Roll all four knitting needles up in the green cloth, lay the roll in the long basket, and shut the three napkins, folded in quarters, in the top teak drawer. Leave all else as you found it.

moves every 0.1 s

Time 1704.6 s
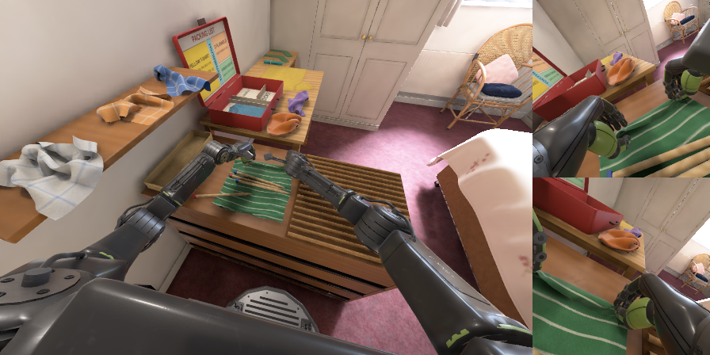C550 R522649389487596526531479593000t515545622i522556625m504554624r487552622l472553610e564593290 L484638387526595516470523408014t515467623i521439625m504437625r487436622l472435609e420607295 E512550

L507498468498500502500t500493498i500504499m500502499e490505487
L507499472498500502500t501488496i499507498m500504499
L507502475498500501500t500504502i500498501m500500501r500501500l501501500
L507504477498500501500t499506502i500497501m500499501
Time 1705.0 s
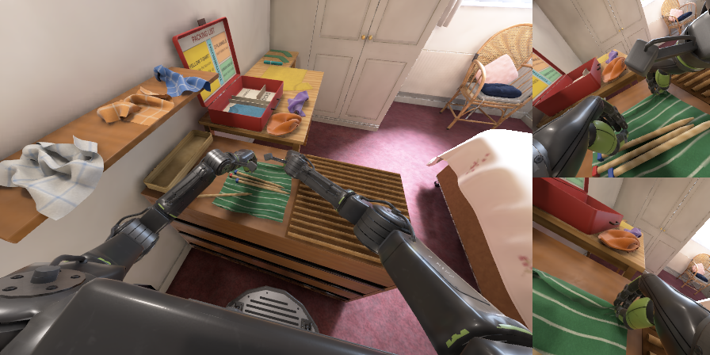C550 R522649389487596526531479593000t515545622i522556625m504554624r487552622l472553610e563593290 L486639374524596513470520407002t516459622i521444624m504440624r488438622l472435609e416610290 E512550

L507505477498500501500t499508503i500495502m500499501l500501500
L508507477498501501500
L507509479i500499500
L507509481499500501500
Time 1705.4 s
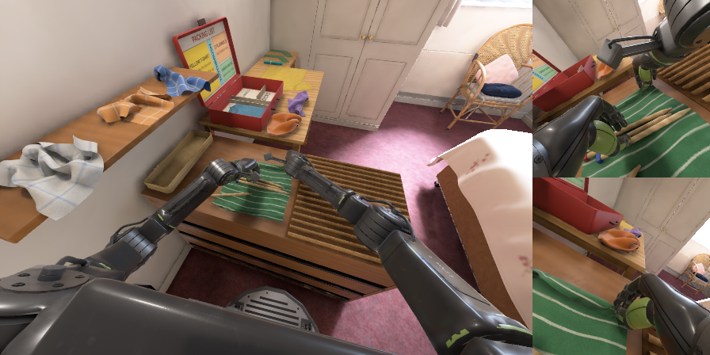C550 R522649389487596526531479593000t515545622i522556625m504554624r487552622l472553610e563593290 L489642365523597511469518407013t515467625i521439626m504439625r488438622l472436609e416613285 E512550

L507508483498500501500i500501500m500501500l500501500
L506507485
L505506488499500501500
L503503493
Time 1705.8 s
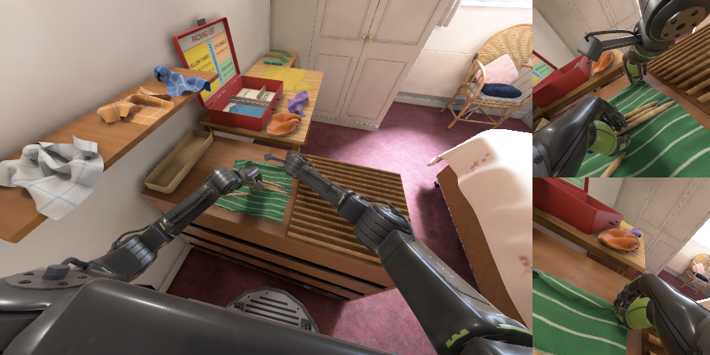C550 R522649389487596526531479593000t515545622i522556625m504554624r487552622l472553610e563593290 L491646359521597509469516406012t515467625i521440626m504440625r488438622l472437609e416616282 E512550

hold
hold
hold
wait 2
L500500499501500500500
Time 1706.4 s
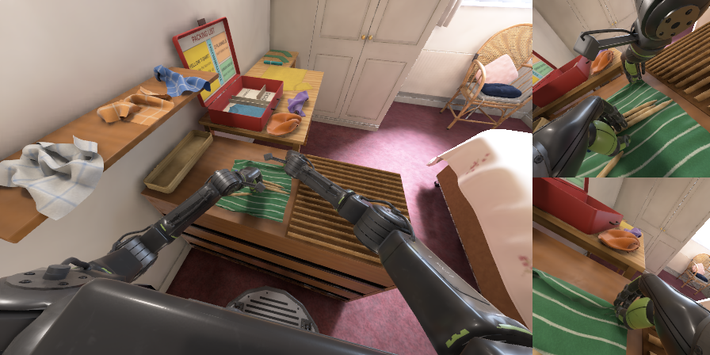C550 R522649389487596526531479593000t515545622i522556625m504554624r487552622l472553610e563593290 L491646358521597509469515406012t515467625i521440626m504440625r488438622l472437609e417616281 E512550

L500503498502500500500
L500505498503500499500
L500505499503500499500
L500506499503500499500
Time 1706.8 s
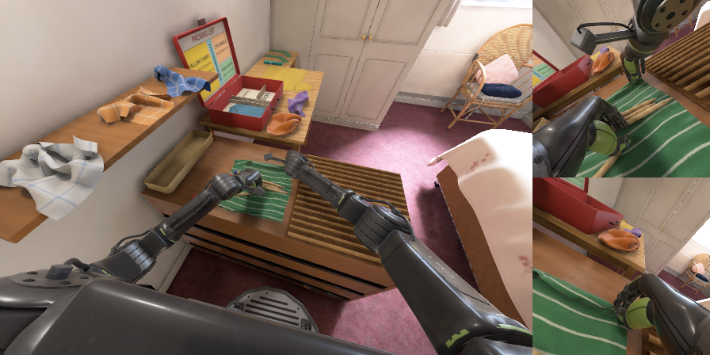C550 R522649389487596526531479593000t515545622i522556625m504554624r487552622l472553610e563593290 L491648358522597513469519407012t515467625i521440626m504440625r488438622l472437609e416617279 E512550

L500506499503500499500
L500506499503500499500
L500506499503500499500
L500505498503500499500
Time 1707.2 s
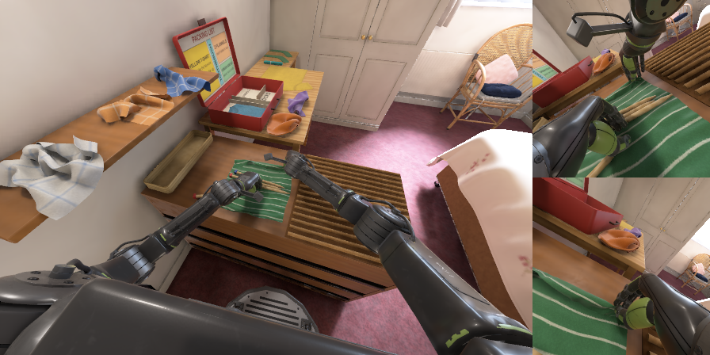C550 R522649389487596526531479593000t515545622i522556625m504554624r487552622l472553610e563593290 L491652358524596517469524408012t515467625i521440626m504440625r488438622l472437609e416618276 E512550

L500502499
hold
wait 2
L501500500t500502500i500498500m500498500r500499500l500498500
L501500500499500500500t500505500i500496500m500496500r500497500l500496500
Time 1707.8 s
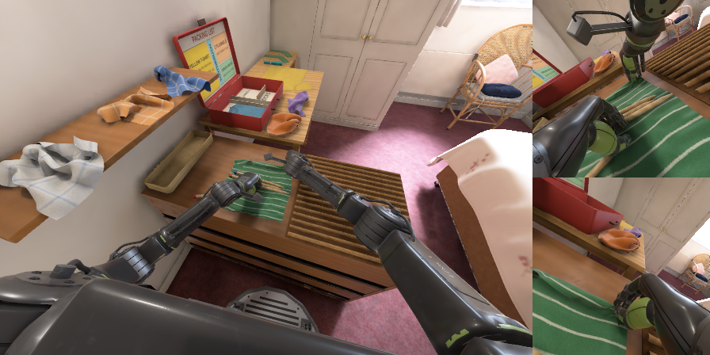C550 R522649389487596526531479593000t515545622i522556625m504554624r487552622l472553610e563593290 L491652358524595518469525408012t515467625i521439626m504439625r488438622l472437609e416618276 E512550

L501500501498500501500t500506500
L501500501498500501500t500508500i500496500m500496500r500496500l500496500
L502500501498500501500t499508500
L502500502497500501500t499509500i500496500m500496500r500496500l500496500
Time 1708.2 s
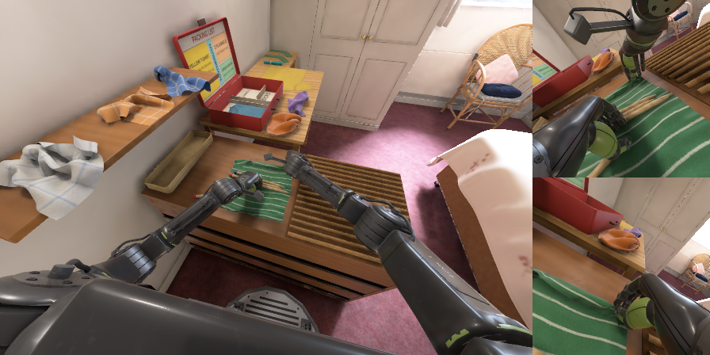C550 R522649389487596526531479593000t515545622i522556625m504554624r487552622l472553610e563593290 L491652359523596515469522408020t516470624i521435626m504435625r488434622l472432609e417618277 E512550

L501500502497500501500t499508500
L501500502497500501500t499509501i500497500m500496500r500496500l501497500
L502500502497500501500t499508501i500498500
L502500502497500501500t499509501i500497500m500497500r500496500l500497500
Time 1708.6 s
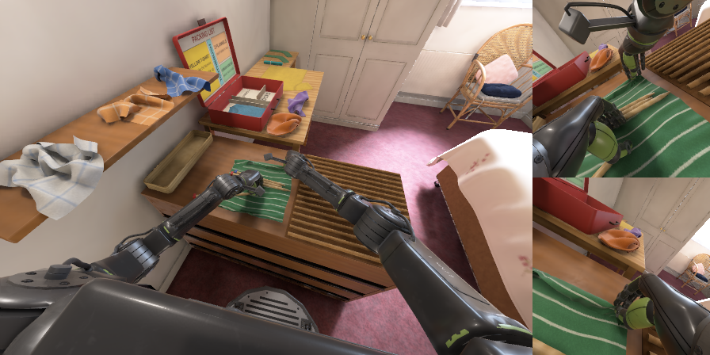C550 R522649389487596526531479593000t515545622i522556625m504554624r487552622l472553610e563593290 L492652360522597510469517406032t515477624i521431626m504430625r488430622l473428609e418617281 E512550

L501500501497500501500i500497500m500498500l500497500
L501500501498500501500t500509500i500496500m500496500r500496500l500496500
L501500502498500501500m500497500
L502500502t500508500i500496500m500496500r500496500l500496500
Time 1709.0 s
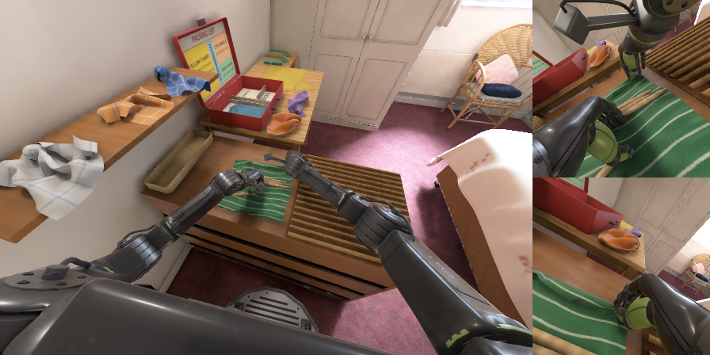C550 R522649389487596526531479593000t515545622i522556625m504554624r487552622l472553610e563593290 L492652361521598506469513406042t515484624i521426626m504426625r488426621l473424609e419616283 E512550

L502500501499500501500
L501500501t500506501i500496500m500497500r500496500l500496500
L501500502499500500500i500498500
L501500502499500500500t500506500i500497500m500496500r500496500l500496500
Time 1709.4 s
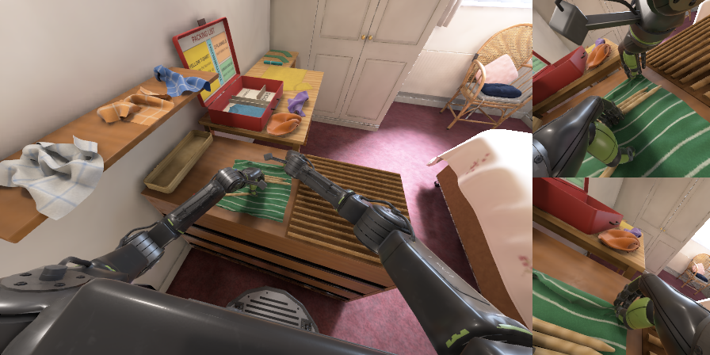C550 R522649389487596526531479593000t515545622i522556625m504554624r487552622l472553610e563593290 L492652363520598505469511406051t515488624i521422626m504423625r488422621l472420610e420616285 E512550

L502500501
L502500501499500501500t500505500i500496500m500496500r500496500l500497500
L502500502
L502500502t500505500i500496500m500496500r500496500l500497500
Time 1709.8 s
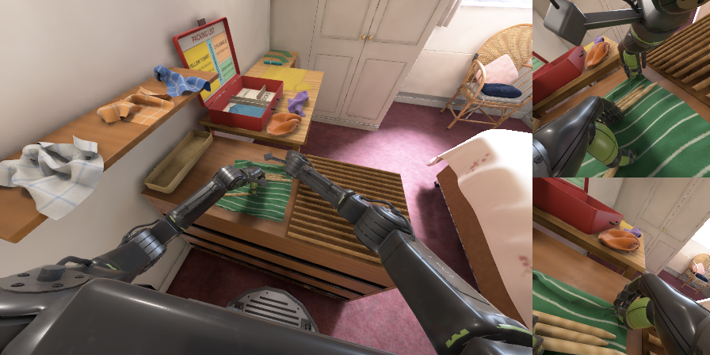C550 R522649389487596526531479593000t515545622i522556625m504554624r487552622l472553610e563593290 L493652364519598503469509406059t515493624i521419626m504418625r488418621l472416610e421615286 E512550

L501500501500500500500
L501500501t500504500i500496500m500496500r500496500l501498500
L501500502500500500500l500497500
Lt500504500i500496500m500497500r500496500l501499500
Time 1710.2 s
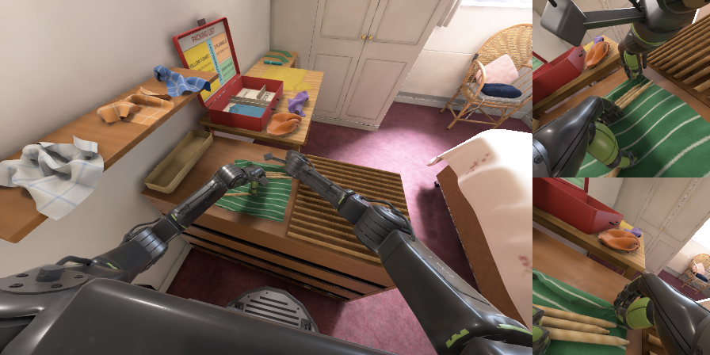C550 R522649389487596526531479593000t515545622i522556625m504554624r487552622l472553610e563593290 L493652365519598502468508405067t515496624i521414626m504414625r488414621l473412609e422615287 E512550

L501500500500500500500l500497499
L501500500
Lt499501500
Lt499500500
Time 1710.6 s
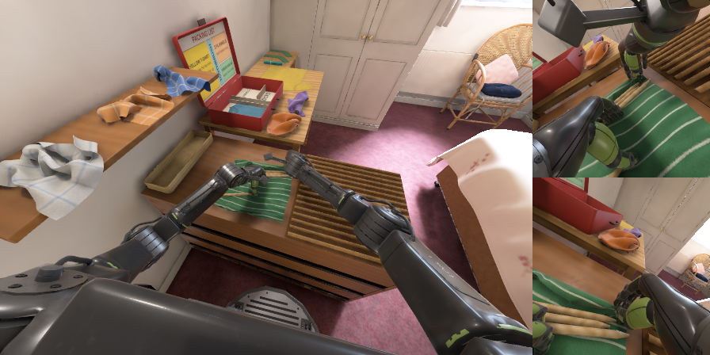C550 R522649389487596526531479593000t515545622i522556625m504554624r487552622l472553610e563593290 L493652365519598502468508405071t515498624i521412626m504412625r488412621l473409609e422615288 E512550

Lt500499500r500499500
hold
L500499499t500495500i500503500m500502500r500502500l500503501
L499497498
L498495497t500495500i500504500m500505500r500505500l500505500
L498493497t500495500i500504500l500504500
